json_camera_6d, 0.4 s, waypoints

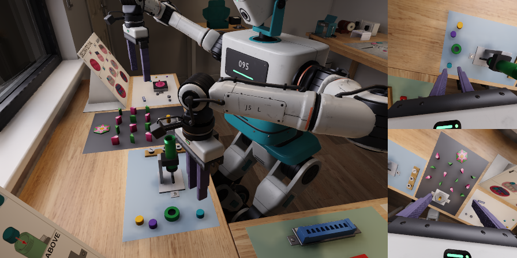R -204 -216 940, 1 84 54, -50 -46 73, 128. L 9 147 608, 1 84 54, -51 -46 73, 32. Base. Camera 541, -1 -84 -54
{"right": {"position": [-0.204, -0.216, 0.940], "rotation": [-0.863, 0.278, -0.421, -0.505, -0.463, 0.729], "gripper": 0.128}, "left": {"position": [0.009, 0.147, 0.608], "rotation": [-0.863, 0.279, -0.422, -0.506, -0.465, 0.727], "gripper": 0.032}, "base": [0.000, 0.000, 0.000]}

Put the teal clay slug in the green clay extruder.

{"right": {"position": [-0.204, -0.216, 0.940], "rotation": [-0.863, 0.278, -0.421, -0.505, -0.464, 0.728], "gripper": 0.128}, "left": {"position": [0.016, 0.210, 0.636], "rotation": [-0.864, 0.278, -0.421, -0.504, -0.465, 0.728], "gripper": 0.032}, "base": [0.000, 0.000, 0.000]}
